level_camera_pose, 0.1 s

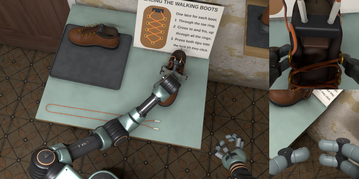R 375 1125 227, -1 59 80, 76 -51 39, 12, tips 0 -15 129, 12 14 131, -12 14 131. L 210 1283 597, 21 76 61, 95 0 -32, 71, tips 0 47 146, 12 -40 147, -12 -41 147. Base. Camera 2144, 1 93 36, 100 -1 0
R594781307499559580576449539012t500500500i500500500m500500500 L552821399521576561595500468071t500500500i500500500m500500500 B500500500

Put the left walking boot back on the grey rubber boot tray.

R594781307499559580576449539011 L553821399521576561595500468057t500497500i500504499m500504499
